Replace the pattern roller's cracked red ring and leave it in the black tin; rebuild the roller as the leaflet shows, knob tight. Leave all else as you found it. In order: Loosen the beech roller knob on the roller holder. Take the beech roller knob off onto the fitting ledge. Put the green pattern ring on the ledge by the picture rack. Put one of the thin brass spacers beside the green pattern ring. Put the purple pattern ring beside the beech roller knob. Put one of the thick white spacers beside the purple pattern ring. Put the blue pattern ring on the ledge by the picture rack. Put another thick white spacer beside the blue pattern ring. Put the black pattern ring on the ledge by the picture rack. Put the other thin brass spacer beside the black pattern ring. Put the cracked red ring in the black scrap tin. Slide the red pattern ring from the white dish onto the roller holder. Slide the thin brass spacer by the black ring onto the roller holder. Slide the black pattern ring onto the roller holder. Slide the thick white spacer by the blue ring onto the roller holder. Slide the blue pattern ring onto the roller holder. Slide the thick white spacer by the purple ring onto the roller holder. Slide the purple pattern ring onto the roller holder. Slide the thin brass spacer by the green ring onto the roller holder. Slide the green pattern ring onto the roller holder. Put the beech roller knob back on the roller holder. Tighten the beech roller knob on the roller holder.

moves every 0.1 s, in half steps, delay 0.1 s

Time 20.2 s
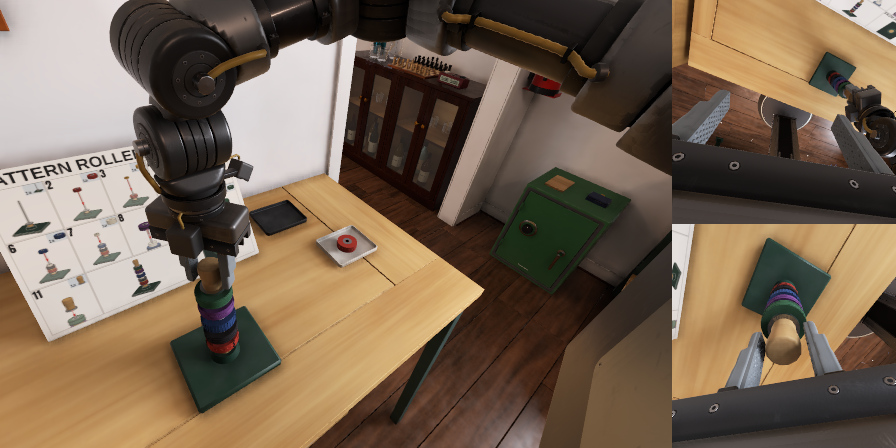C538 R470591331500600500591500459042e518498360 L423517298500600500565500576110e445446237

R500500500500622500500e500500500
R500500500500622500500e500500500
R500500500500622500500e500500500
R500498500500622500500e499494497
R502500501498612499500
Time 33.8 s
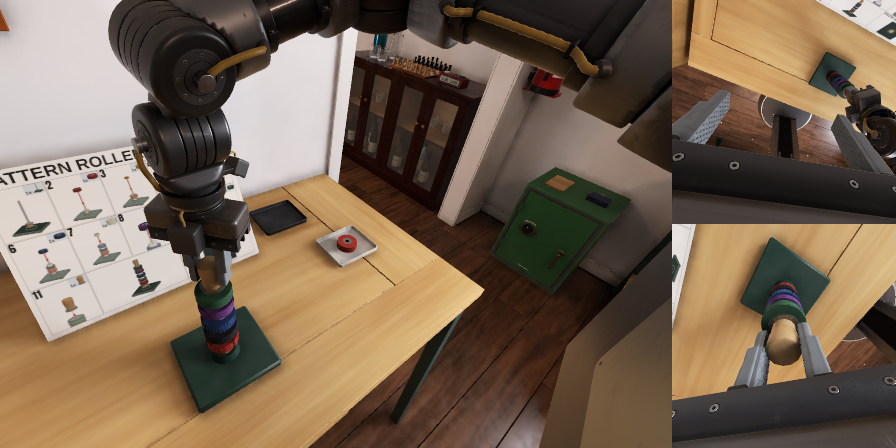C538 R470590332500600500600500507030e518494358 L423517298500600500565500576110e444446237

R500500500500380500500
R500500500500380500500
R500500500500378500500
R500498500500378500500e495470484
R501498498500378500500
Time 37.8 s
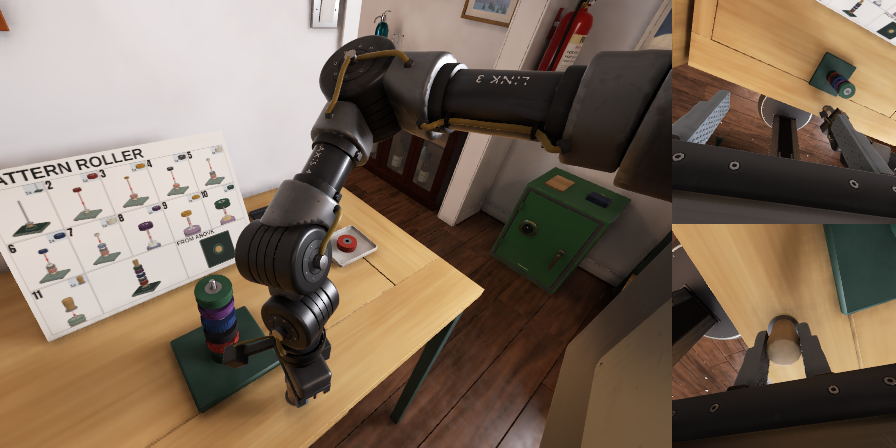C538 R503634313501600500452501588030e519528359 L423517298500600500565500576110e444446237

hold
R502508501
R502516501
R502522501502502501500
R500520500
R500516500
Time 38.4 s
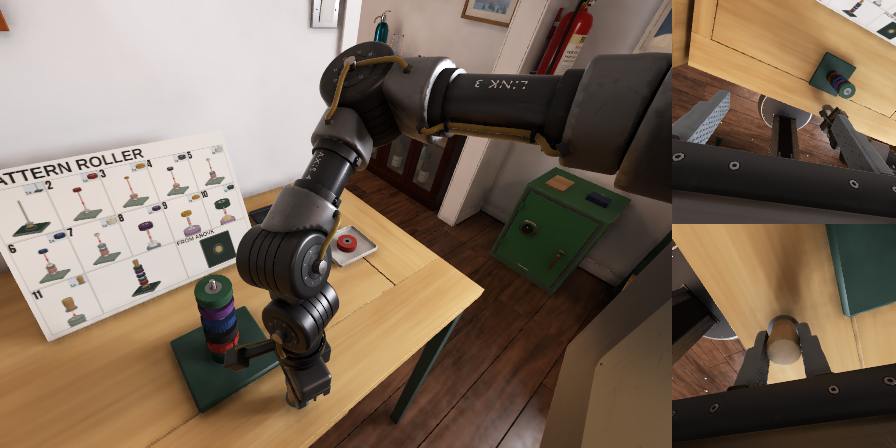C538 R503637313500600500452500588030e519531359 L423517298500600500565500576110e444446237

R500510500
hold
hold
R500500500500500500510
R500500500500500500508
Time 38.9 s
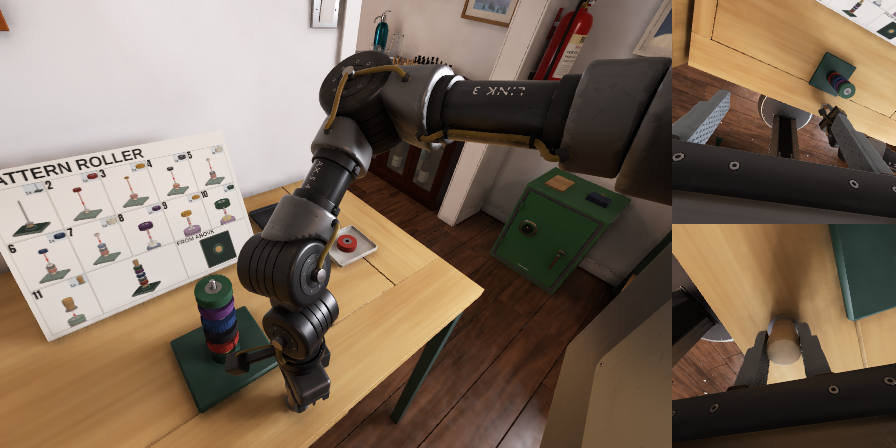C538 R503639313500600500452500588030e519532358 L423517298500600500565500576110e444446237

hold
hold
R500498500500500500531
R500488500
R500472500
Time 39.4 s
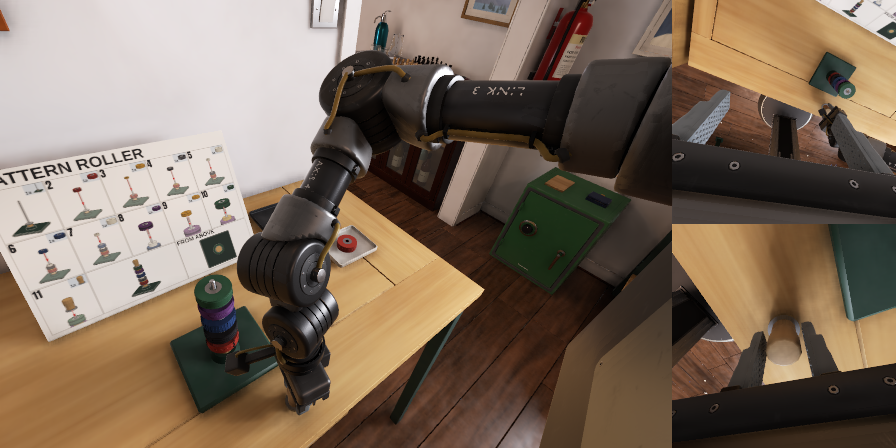C538 R503638313500600500452500588052e519531358 L423517298500600500565500576110e444446237

R499446502499500502500
R494424506496500507500
R478414520489500520500
R461412535481500532500
R447416550474500544500
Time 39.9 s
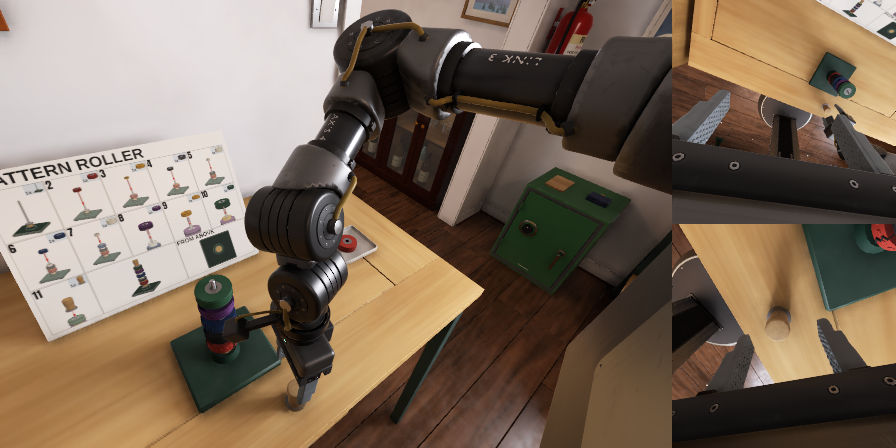C538 R499620316488599494452500588069e528518369 L423517298500600500565500576110e444446237

R438416557470500551500e652474600
R435414560469500555500
R436414559469498555500
R439418555470500551500
R447426552474500546500
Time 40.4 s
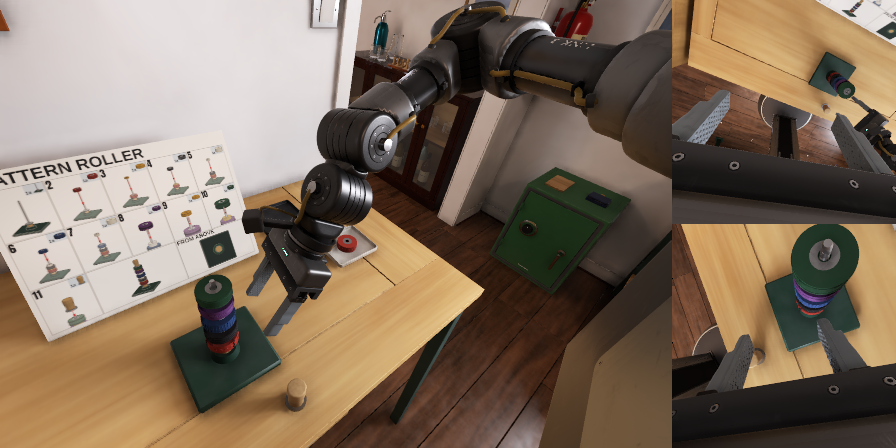C538 R484600331448581471452500588069e564517387 L423517298500600500565500576110e444446237

R459444539482500534500
R474464527488500523500
R486484510494500513500
R495494503
hold
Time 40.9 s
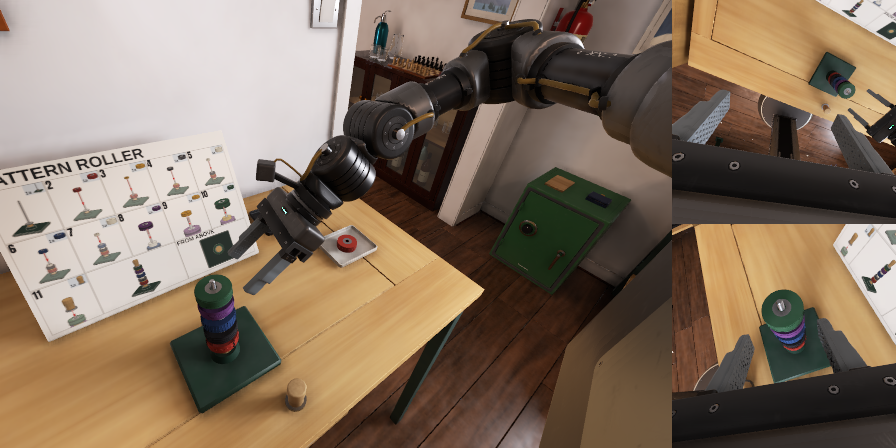C538 R478591336435567465452500588069e575520388 L423517298500600500565500576110e444446237

hold
hold
R493506496
R484510490
R470518483
R459522478
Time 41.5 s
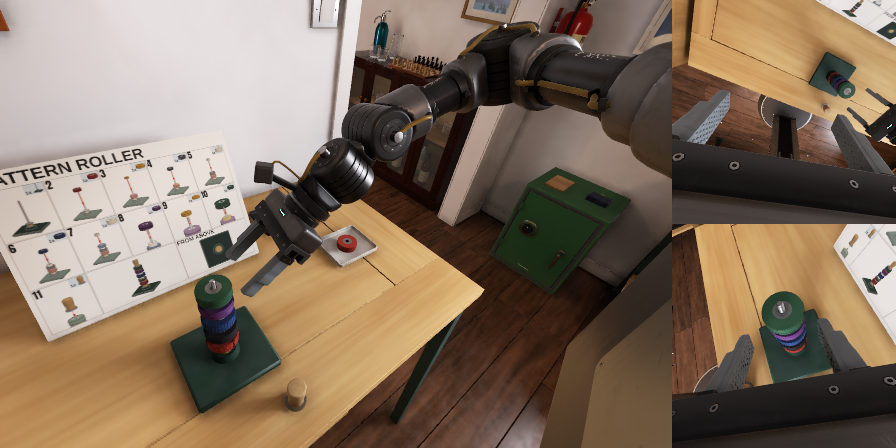C538 R477592336435567465452500588069e573521388 L423517298500600500565500576110e444446237

R457520477
R467514480e461506491
R479508489
R489504494500500500460
R496502499500500500460
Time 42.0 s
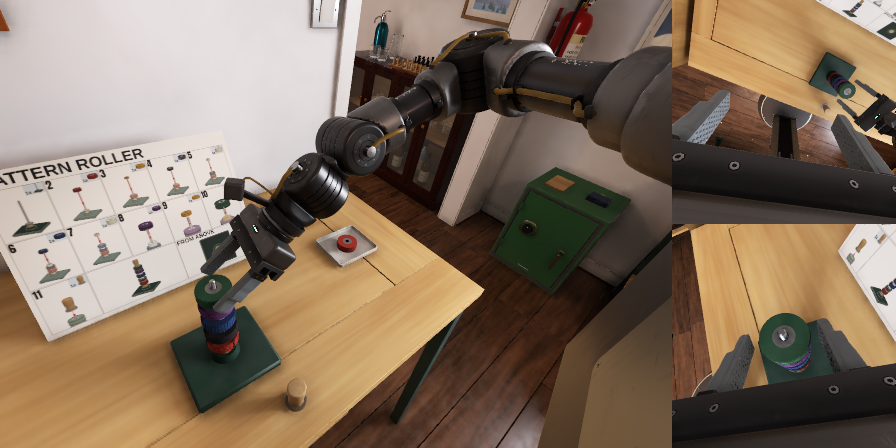C538 R469596331435567464452500588069e563523386 L423518298500600500565500576110e445446237

R499502497500500500460
R499500497500500500460
R498500499500500500490
R500500500500500500490
R500500500500500500490
hold
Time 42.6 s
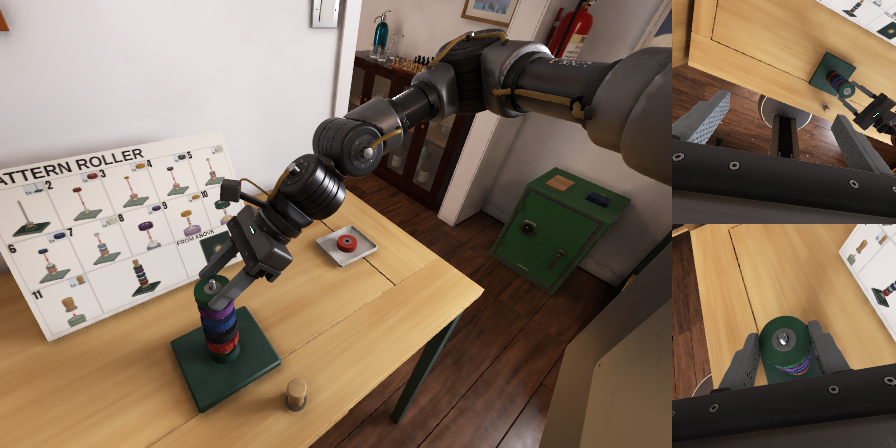C538 R468597331435567464452500588051e562524385 L423517298500600500565500576110e445446237

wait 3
R500488500
R500472500
R500444500
R502428501
R509432505
R521456513
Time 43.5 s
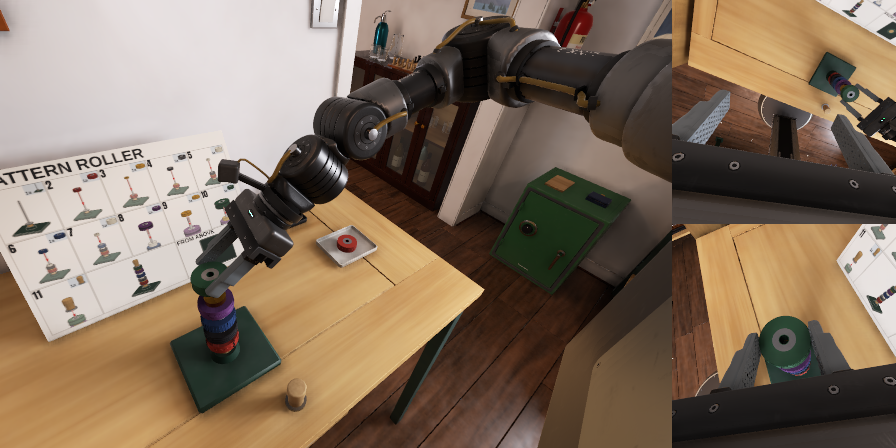C538 R468588331435567465452500588051e563518386 L423517298500600500565500576110e445446237

R539494528
R557524543e566508512
R572548554e581522511
R581558559e592528508
R583566560e592530504
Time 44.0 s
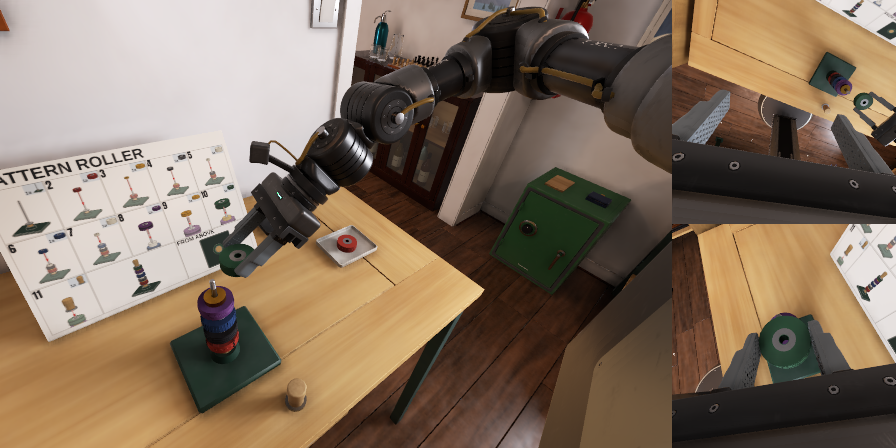C538 R479587339435567464452500588051e576516389 L423517298500600500565500576110e444446237

R582568557e583528498
R576574555e573528495
R574580555e564532492
R571584553e549530491
R567586550
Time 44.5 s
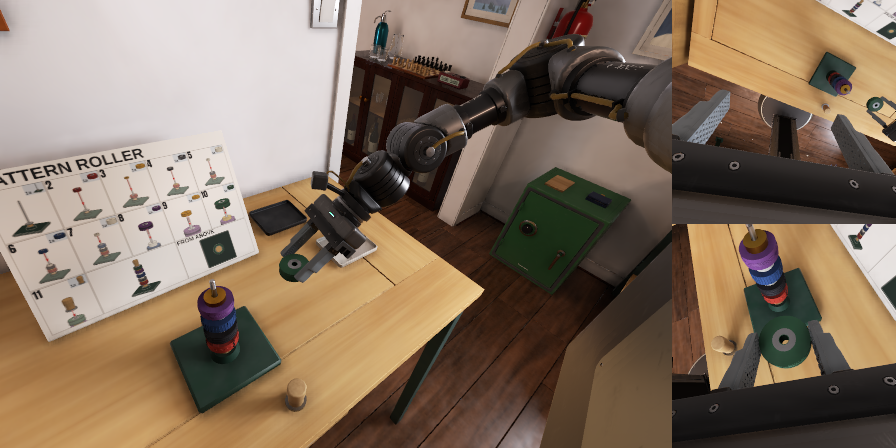C538 R500607354435567464452500588051e598525388 L423517298500600500565500576110e444446237

R566588548
R566588548
R561584544
R556576540
R541556529
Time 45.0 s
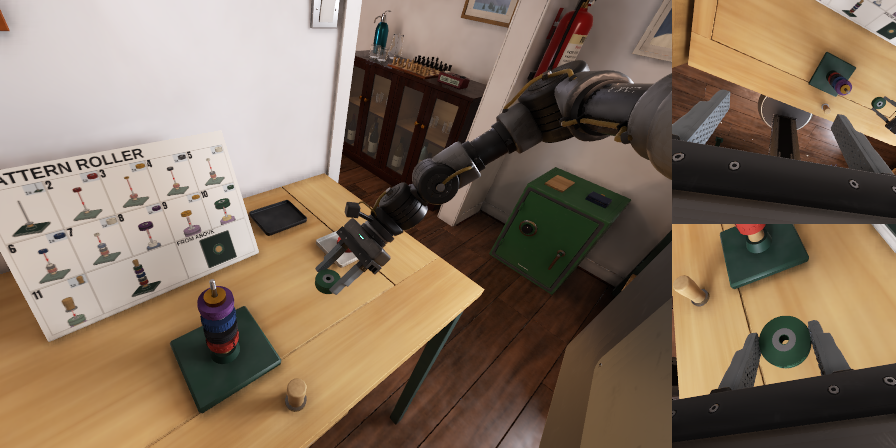C538 R515626365435567464452500588051e603532385 L423517298500600500565500576110e444446237

R525534519
R512516508
hold
hold
hold
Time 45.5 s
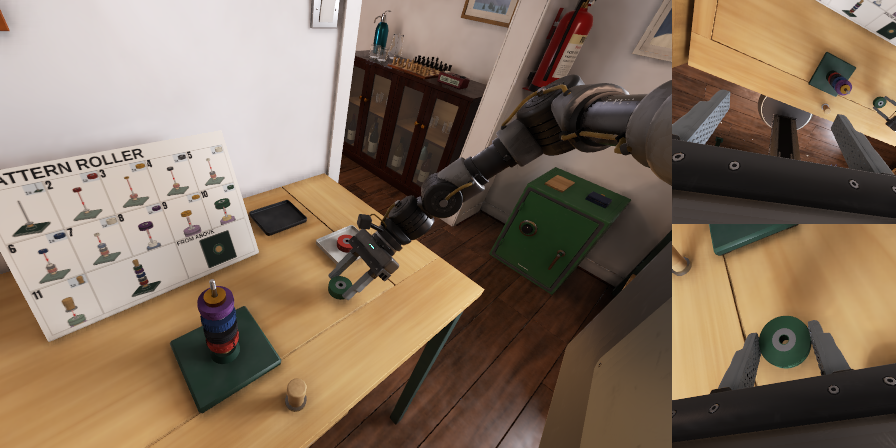C538 R522635369435567464452500588051e604536384 L423517298500600500565500576110e444446237

hold
R500508500
R498516499
R498520499
R499520502
R502516501
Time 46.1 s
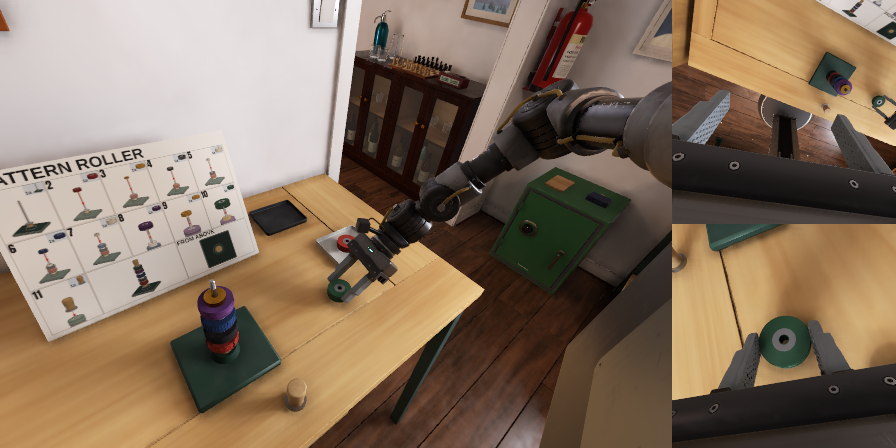C538 R521638369435567464452500588051e603539384 L423517298500600500565500576110e444446237

R500510500
hold
hold
hold
R500500500500500500510
R500500500500500500509
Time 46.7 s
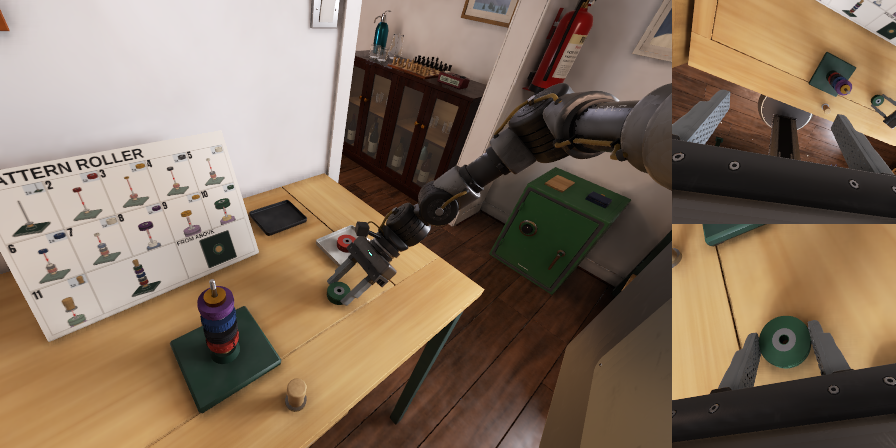C538 R521640369435567464452500588051e602540384 L423517298500600500565500576110e444446237

hold
hold
R503494499
R504484501
R504466501
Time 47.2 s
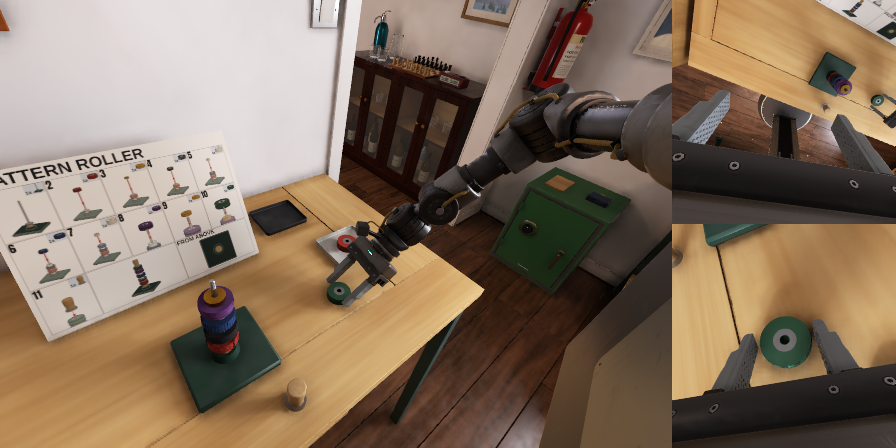C538 R522638369435567464452500588060e603539384 L423517298500600500565500576110e444446237

R501446498
R487434487500500500491
R465434471e497464509
R445438456
R431440447
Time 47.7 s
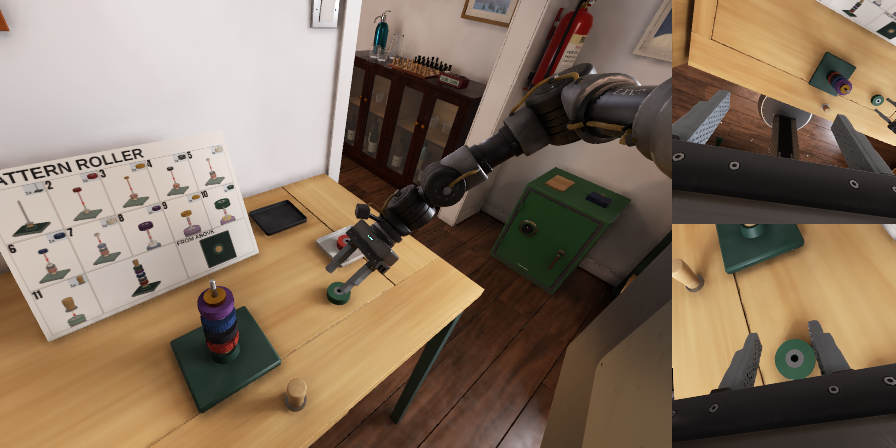C538 R518625366435567465452500588051e606532385 L423517298500600500565500576110e444446237

R426440443
R426440443
R427438441
R428440444
R426440443e434478507
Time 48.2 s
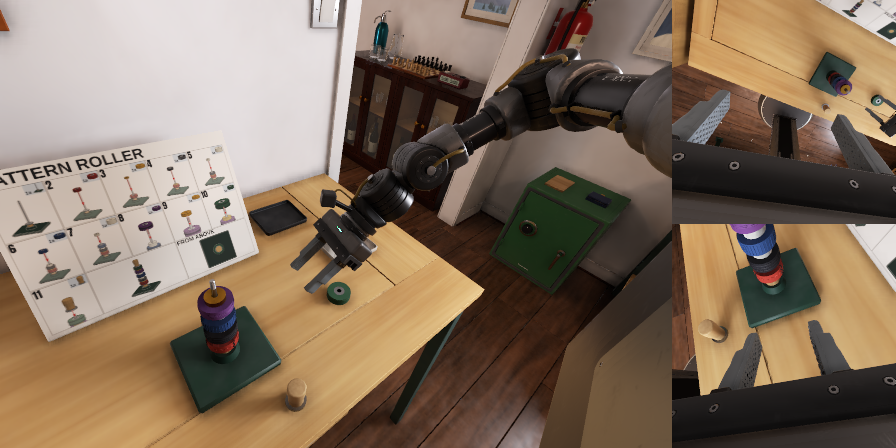C538 R498609351435567465452500588051e594527388 L423517298500600500565500576110e444446237

R425440441
R428442444
R436446451
R450458460
R467472472
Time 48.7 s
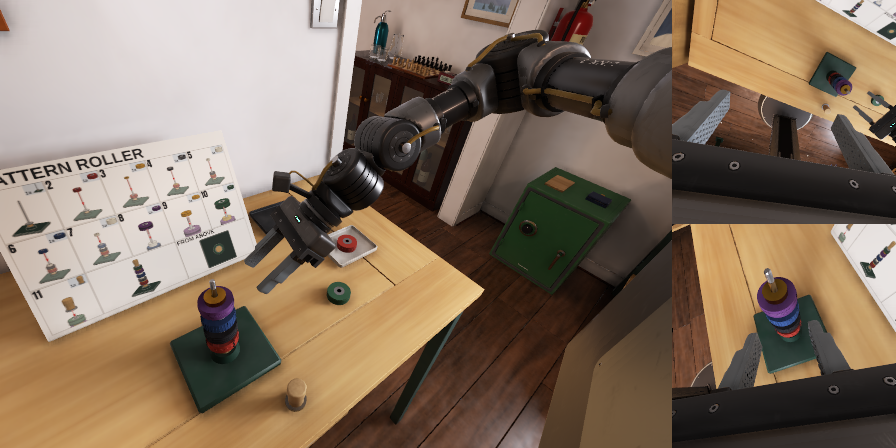C538 R481596339435567465452500588051e577522388 L423517298500600500565500576110e444446237

R480482485
hold
R498498499
hold
hold
R495504496
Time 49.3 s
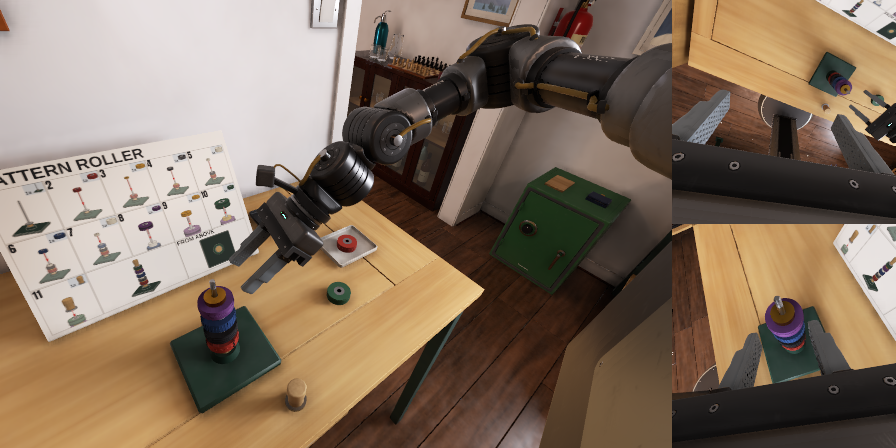C538 R478594337435567464452500588051e574521388 L423517298500600500565500576110e444446237

R486510491
R470518483
R460524476
R458522475
R467516480e460512488
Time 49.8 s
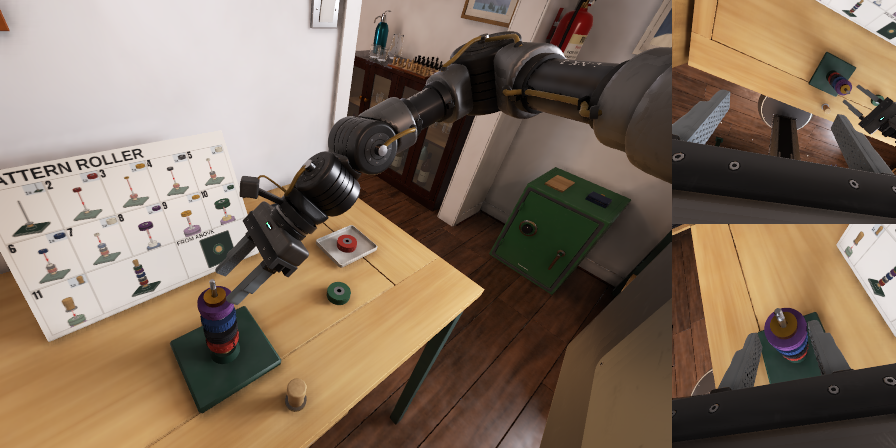C538 R472597333435567464452500588051e568524387 L423517298500600500565500576110e444446237

R479508489e473502493
R489504494499500502460
R497502497499500502460
R499502497500500500460
R498500499500500500460
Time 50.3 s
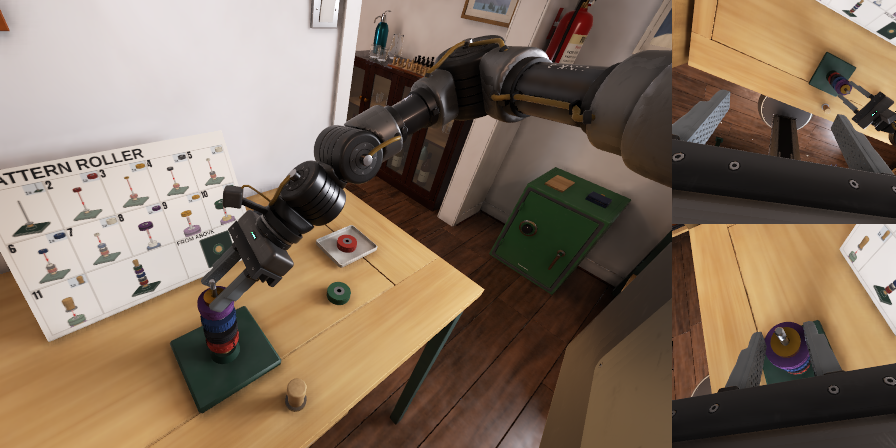C538 R468599331435567464452500588035e563526385 L423517298500600500565500576110e444446237

R498500499500500500469
hold
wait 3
R500486500
R500470500
R500442500
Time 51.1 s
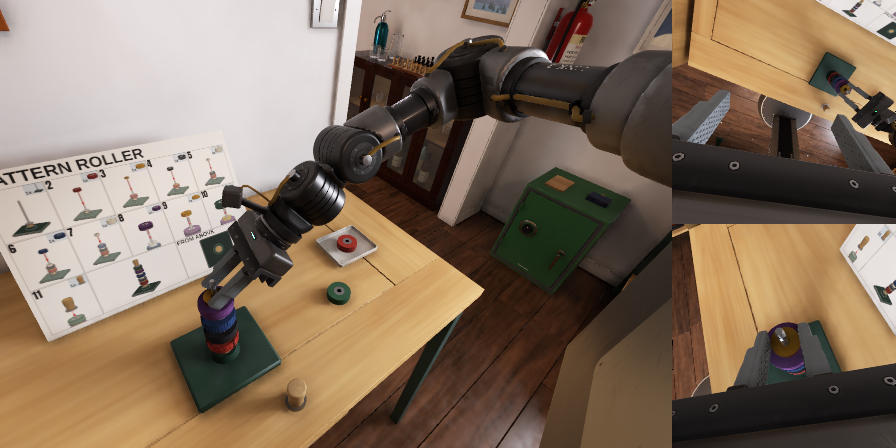C538 R468599331435567464452500588031e562526385 L423517298500600500565500576110e444446237

R500424500
R505426504
R514446509
R528482518
R540516531e547504510
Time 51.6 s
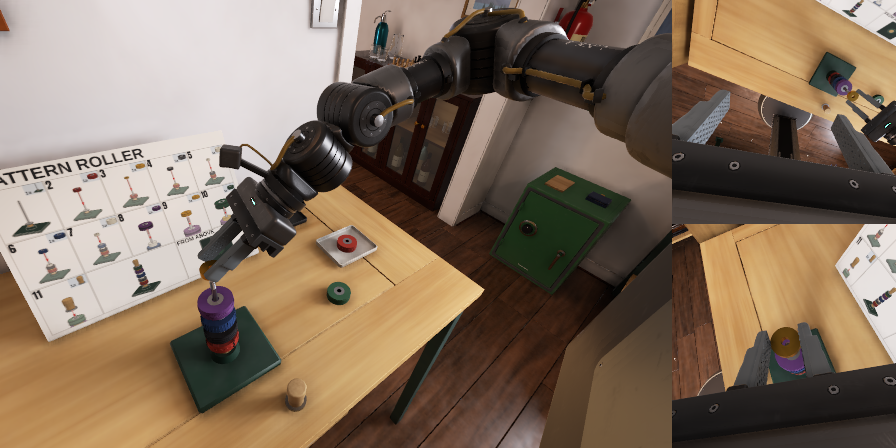C538 R470583332435567464452500588031e567515387 L423517298500600500565500576110e444446237

R557548543e564518511
R569564553
R576572555
R578574556
R578574556
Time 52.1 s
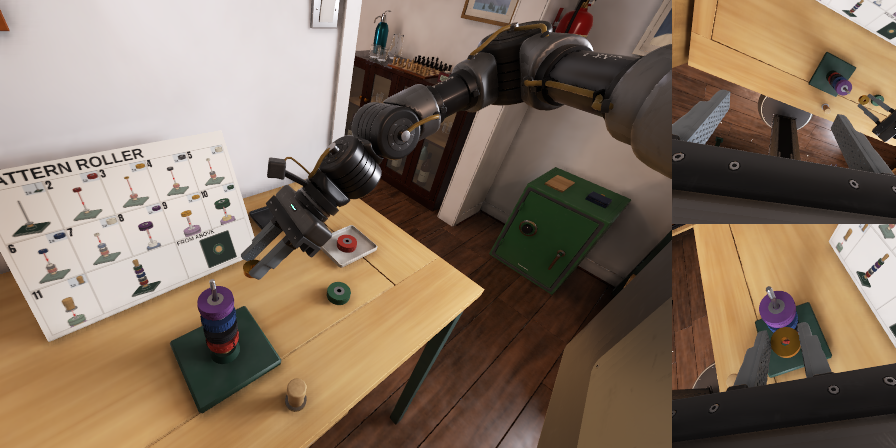C538 R485596343435567464452500588031e585522389 L423517298500600500565500576110e445446237

R578576556
R576574555
R578574558e554522491
R578574558e546520490
R576572555e539518490
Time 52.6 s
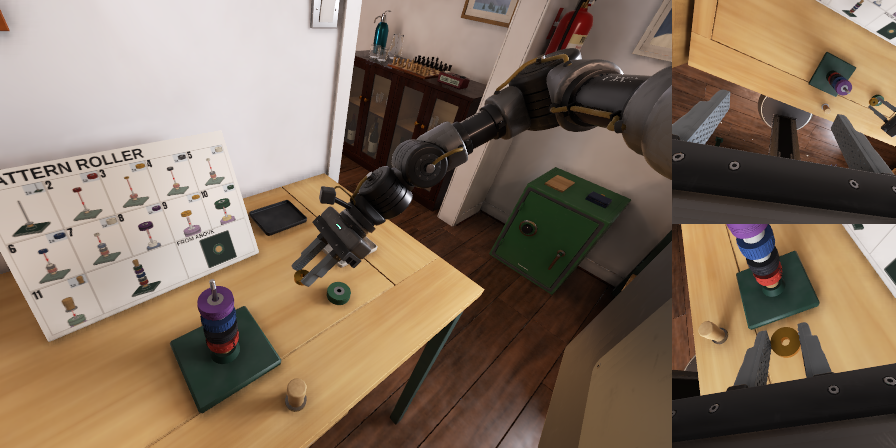C538 R503613356435567464452500588031e598528387 L423517298500600500565500576110e445446237

R571570552
R564562547
R547546535
R532530524
R515514511
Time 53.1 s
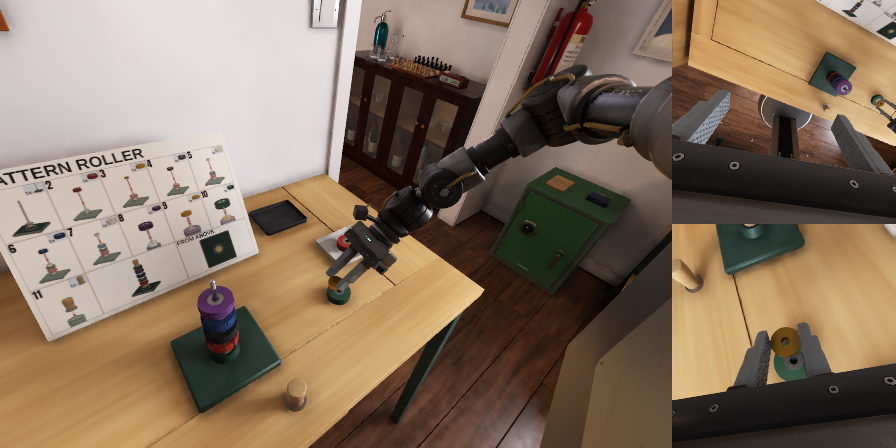C538 R519629368435566464452500588031e605533385 L423517298500600500565500576110e444446237

hold
hold
hold
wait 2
R500506500
R501514498
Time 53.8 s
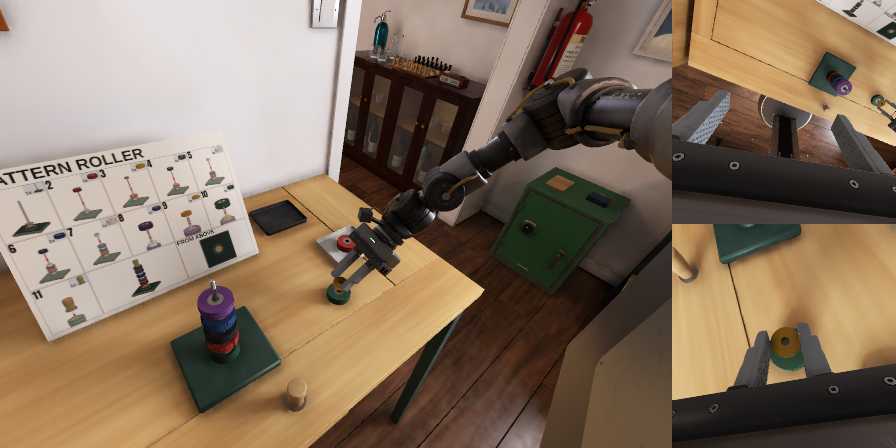C538 R521631369435567464452500588031e606534384 L423517298500600500565500576110e444446237

R501520498
R502520501
R502516501
R500510500
hold
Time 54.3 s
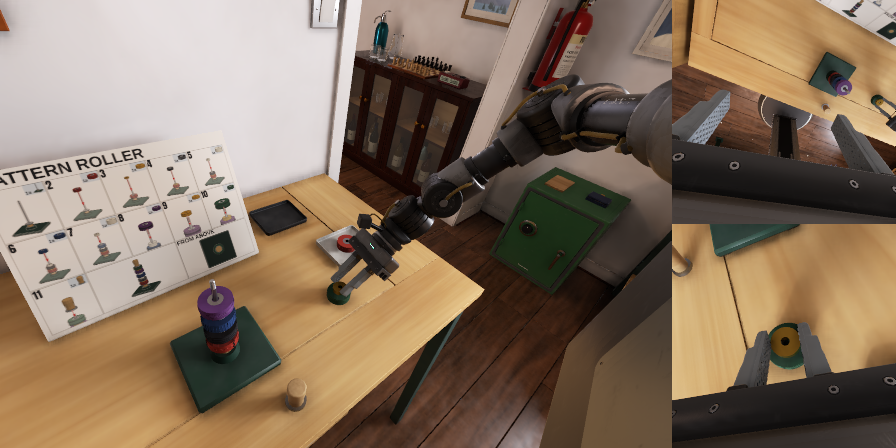C538 R522635369435567464452500588031e604537384 L423517298500600500565500576110e444446237

hold
hold
R500498500500500500510
R500500500500500500509
hold
hold
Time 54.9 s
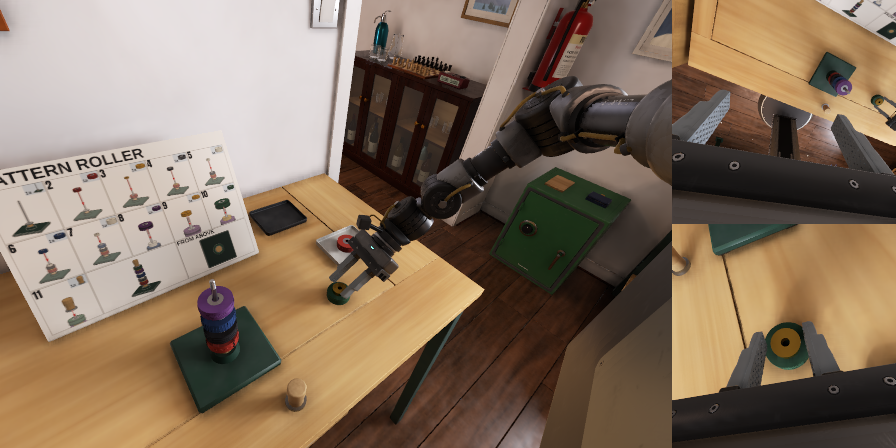C538 R521635369435567464452500588040e604537384 L423517298500600500565500576110e444446237

R502492501500500500530
R504480501
R502462501
R497442495
R481434481
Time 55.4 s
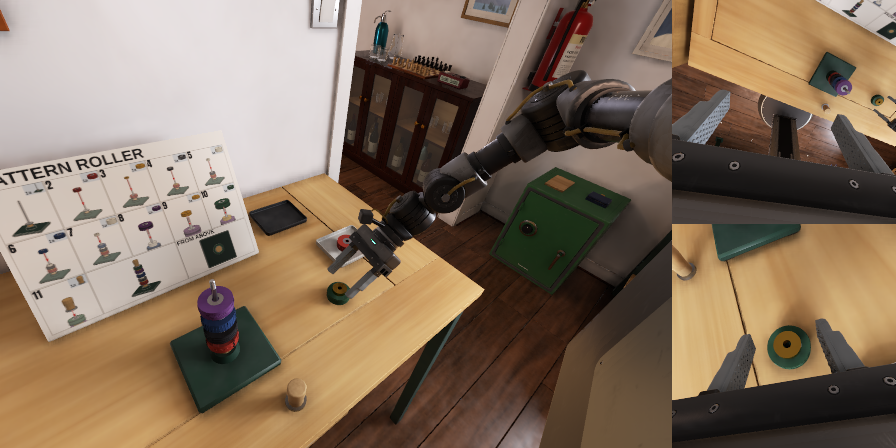C538 R521629369435567464452500588070e607532384 L423517298500600500565500576110e444446237

R454438461
R432446445e465482511
R417448438
R414446435
R413446433
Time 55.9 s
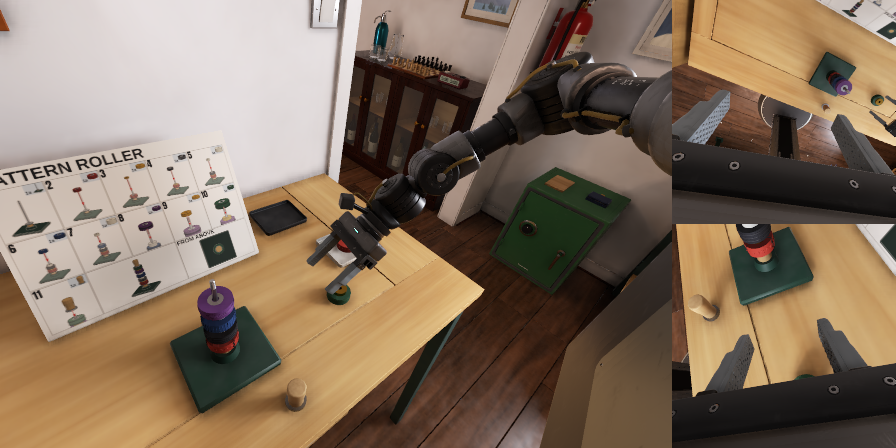C538 R508616359435567464452500588070e602528386 L423517298500600500565500576110e444446237

R415446433
R417448434
R418448436e415482503
R423452440e416482499
R436460451
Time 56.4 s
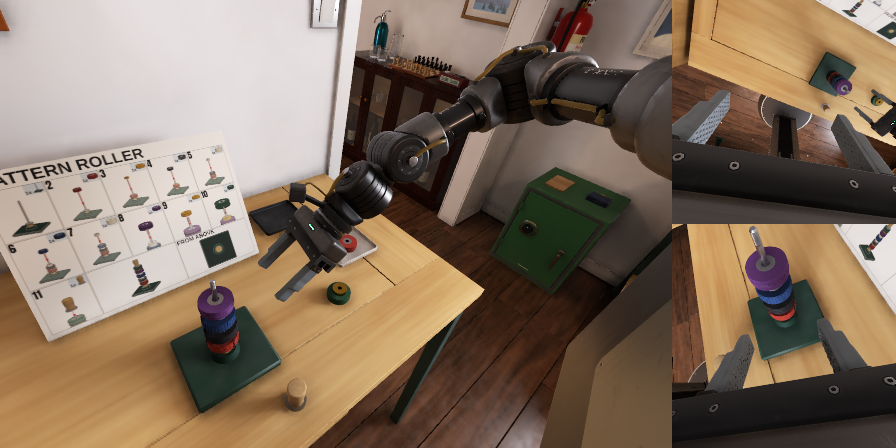C538 R487603343435567464452500588070e585526388 L423517298500600500565500576110e444446237

R455472464
R477486482
R492492491500500500500
R500498500
hold
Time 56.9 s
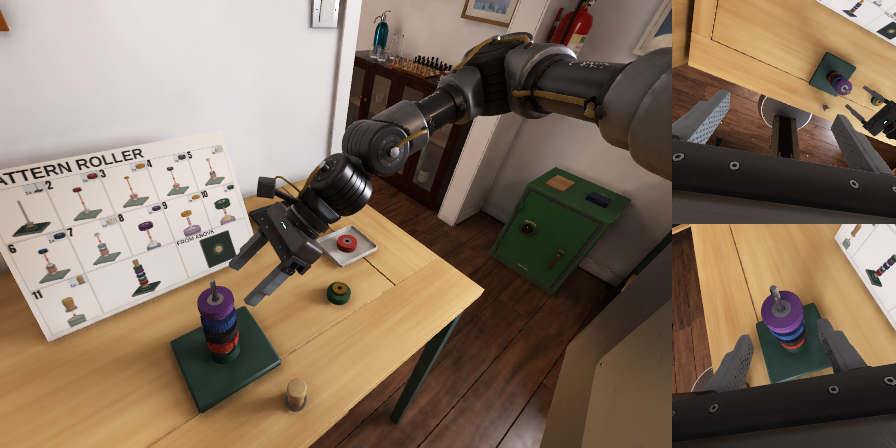C538 R478598337435567464452500588070e574524388 L423517298500600500565500576110e444446237

hold
hold
R493504496
R484510490
R470518482
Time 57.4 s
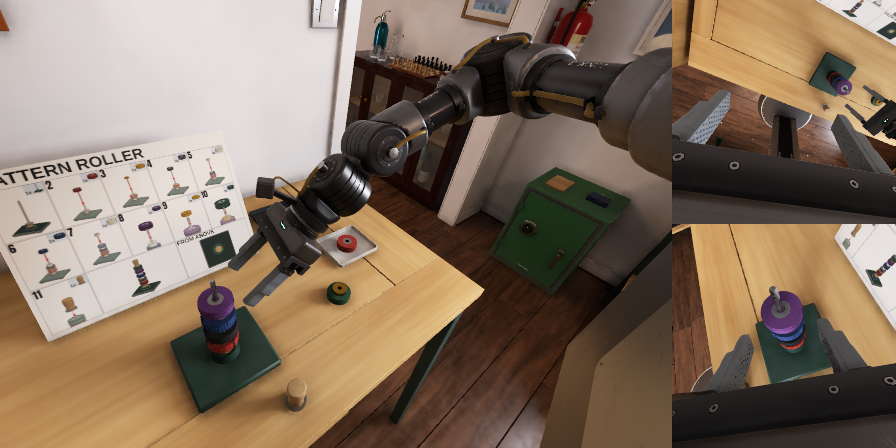C538 R478599336435567464452500588070e574524388 L423517298500600500565500576110e444446237

R459524478
R457522477
R466516482
R481508487
R492504493500500500460
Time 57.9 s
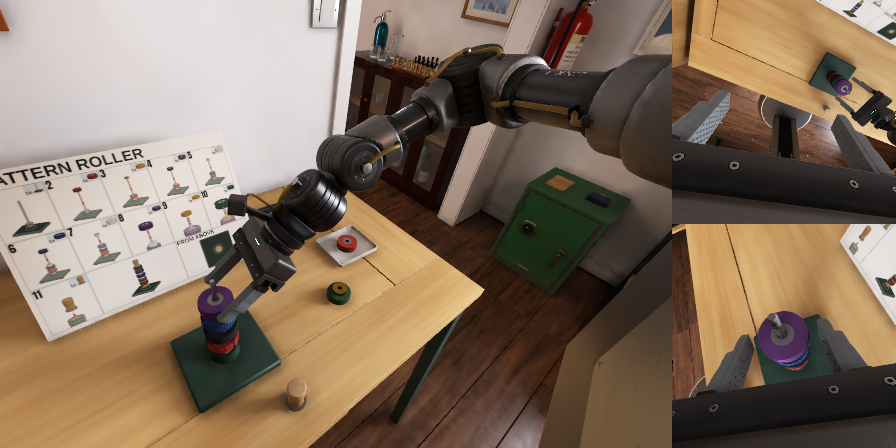C538 R469603332435567464452500588070e564529385 L423518298500600500565500576110e444446237

R497500497500500500460
R496500499500500500460
R496500499500500500460
R498500499500500500490
R498500499502500501490
R498500499502500501490
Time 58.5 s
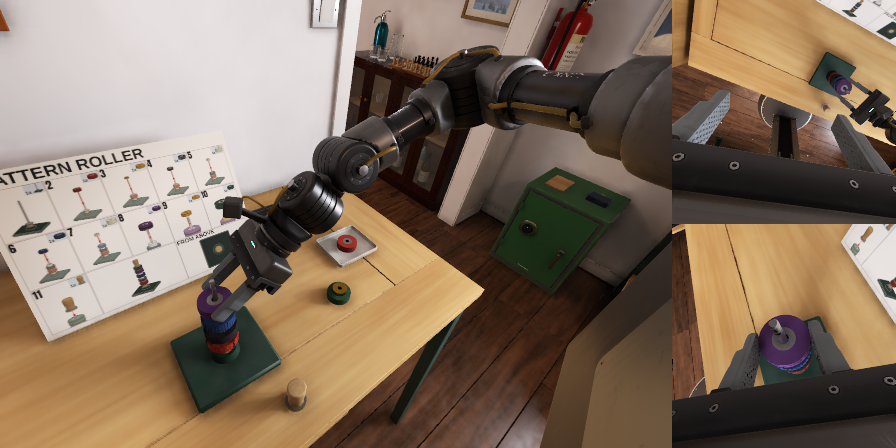C538 R468604331435567464452500588051e562529384 L423517298500600500565500576110e444446237

hold
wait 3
R498488499
R500474500
R498446499
R498424499e505446510
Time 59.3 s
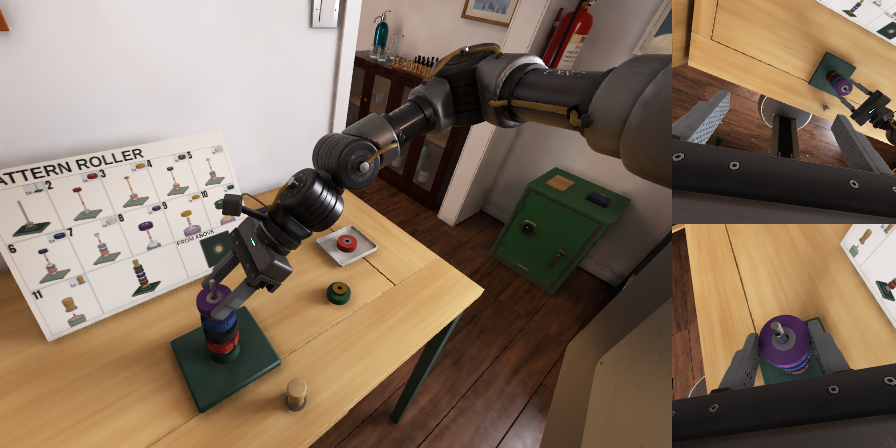C538 R468601331435567464452500588051e562526385 L423517298500600500565500576110e444446237

R500410500e507436511
R504414499e513440511
R520442498e524460510
R537472498e533480509
R560506497e549502510
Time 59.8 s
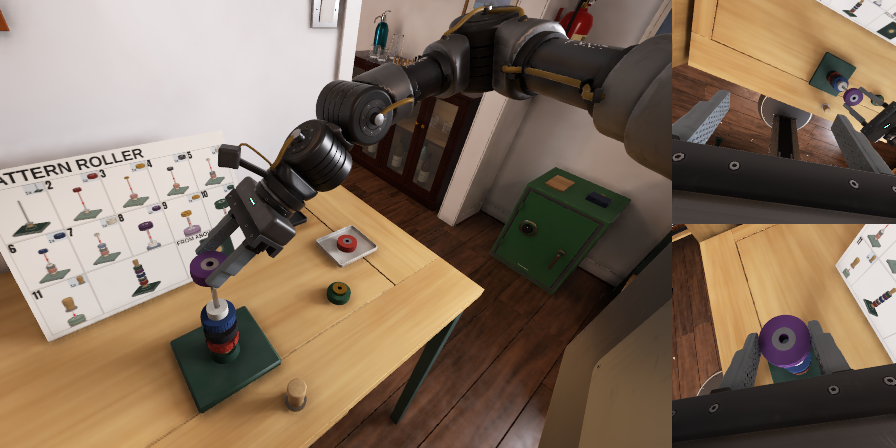C538 R469583331435567465452499588051e565515387 L423518298500600500565500576110e445446237

R579532497
R586554495
R584570495
R575582496
R567592495
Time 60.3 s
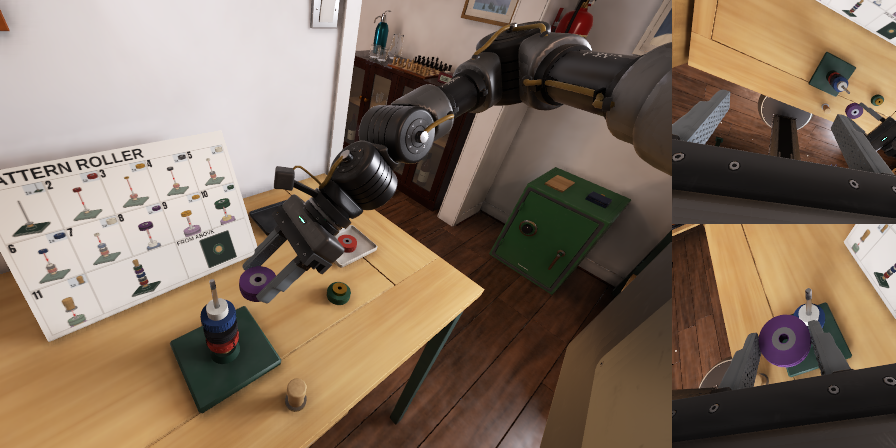C538 R489594330435567465452500588051e583524388 L423517298500600500565500576110e444446237

R558598496e546560490
R552602496e536560487
R551604498e529562482
R549602498e530562481
R547594499e525554481
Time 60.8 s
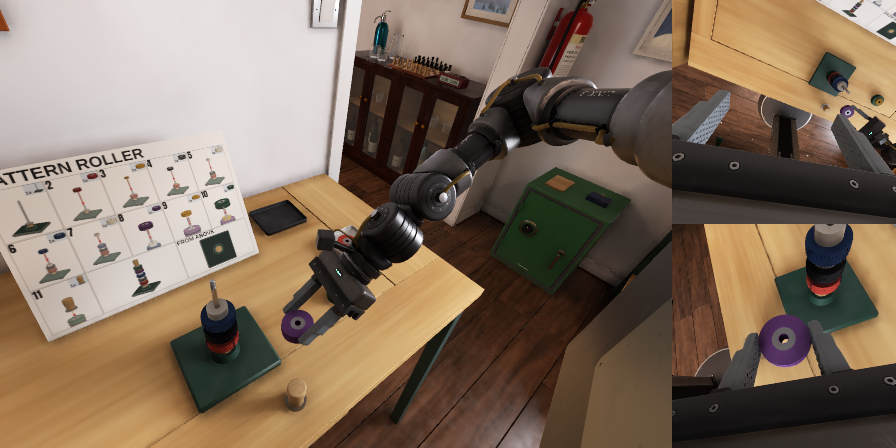C538 R503619329435567464452500587051e592540385 L423517298500600500565500576110e444446237

R541582497e518546483
R530562498e511534487
R520540498e506522489
R509518499
hold
